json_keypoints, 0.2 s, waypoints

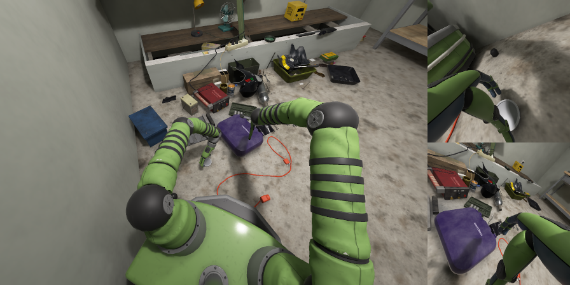R 717 79 348, 0 0 -100, 100 0 0, 118, tips 15 -28 141, 23 110 144, 6 110 144. L 551 332 41, -2 0 -100, 100 -9 -2, 88, tips 15 11 143, 23 -92 144, 6 -92 144. Camera 38 32 1129, 52 24 -82, 42 -91 0
{"right": {"points": [717.6, 79.3, 467.5, 648.3, 79.0, 347.7, 786.4, 79.1, 347.4], "thumb": [15.1, -27.7, 140.8], "index": [23.2, 110.2, 143.8], "middle": [6.2, 110.4, 143.8]}, "left": {"points": [552.9, 332.0, 160.9, 604.7, 327.7, 40.0, 497.2, 337.0, 41.8], "thumb": [15.4, 10.8, 142.7], "index": [23.1, -92.1, 143.9], "middle": [6.0, -92.1, 143.7]}}

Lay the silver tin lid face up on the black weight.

{"right": {"points": [717.6, 79.6, 467.6, 648.4, 79.5, 347.7, 786.5, 79.6, 347.5]}, "left": {"points": [552.5, 333.1, 154.6, 604.4, 328.9, 33.8, 496.8, 338.1, 35.5], "thumb": [15.3, 10.8, 142.6], "index": [23.0, -91.7, 143.8]}}
